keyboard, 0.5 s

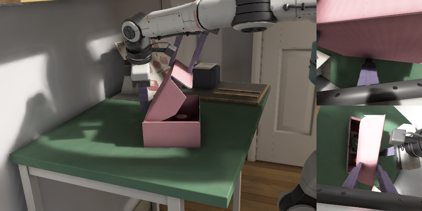R 56 212 945, -36 93 4, -93 -36 12, 46. L -57 329 933, 0 94 34, 2 34 -94, 0. Camera 1200, -2 33 94, 100 5 0

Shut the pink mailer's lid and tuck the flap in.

R> d11 f39 s2 x1
